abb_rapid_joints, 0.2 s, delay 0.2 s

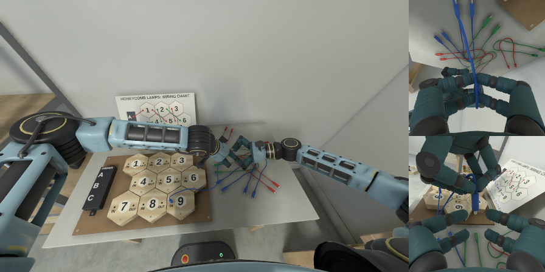R joints 35 69 -62 101 151 -43 -26, 455 -152 186, 21 93 -31, 95 -13 27, 24, tips 19 -20 109, 19 20 109, -19 20 109, -19 -20 109. L joints 90 16 -103 105 -118 47 132, 440 -126 209, 30 -51 -81, 86 51 0, 0, tips 19 4 110, 19 -6 110, -19 -9 108, -19 9 108. Torso joints 772. Base. Head -5 48. Camera 133 -9 671, 66 -6 -74, -9 -100 0
T_ROB_R: MoveAbsJ [35.1,68.7,-61.9,101.4,151.3,-42.5,-26.1], vmax, fine, tool0;
T_ROB_R: g_MoveTo 24.1;
T_ROB_R: Set_thumb [18.6,-20.0,108.9];
T_ROB_R: Set_index [18.6,20.3,109.1];
T_ROB_R: Set_middle [-18.6,19.6,108.7];
T_ROB_R: Set_ring [-18.6,-19.9,108.6];
T_ROB_L: MoveAbsJ [90.3,16.0,-103.1,105.4,-117.5,47.5,132.0], vmax, fine, tool0;
T_ROB_L: g_MoveTo 0.0;
T_ROB_L: Set_thumb [18.6,4.3,109.7];
T_ROB_L: Set_index [18.6,-6.4,109.8];
T_ROB_L: Set_middle [-18.6,-8.7,108.5];
T_ROB_L: Set_ring [-18.6,8.6,108.4];
Set_torso [772.4];
Set_base [0.0,0.0,0.0];
Set_head [-5.0,48.0];

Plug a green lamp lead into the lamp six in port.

T_ROB_R: MoveAbsJ [31.3,74.1,-53.1,93.5,145.5,-55.5,-20.4], vmax, fine, tool0;
T_ROB_R: g_MoveTo 23.8;
T_ROB_R: Set_thumb [18.6,-20.0,109.0];
T_ROB_R: Set_index [18.6,20.5,109.3];
T_ROB_R: Set_middle [-18.6,19.9,108.8];
T_ROB_R: Set_ring [-18.6,-19.6,108.5];
T_ROB_L: MoveAbsJ [94.6,32.4,-105.2,122.5,-112.4,53.8,132.9], vmax, fine, tool0;
T_ROB_L: Set_thumb [18.6,-1.0,105.7];
T_ROB_L: Set_index [18.6,2.4,103.3];
T_ROB_L: Set_middle [-18.6,-2.1,103.7];
T_ROB_L: Set_ring [-18.6,1.9,103.7];
Set_torso [773.3];
